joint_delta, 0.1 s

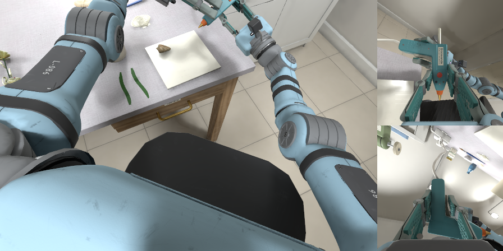R joints 52 -16 26 106 -46 36, 628 119 922, 55 82 17, -69 56 -46, 36. L joints 67 17 33 74 -102 151, 563 149 947, 9 -91 -41, -55 -39 74, 32. Torso joints 237. Camera 78 22 1296, 40 15 -90, 36 -93 0

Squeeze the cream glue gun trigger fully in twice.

R493499514491502510491 L496500507503498508488
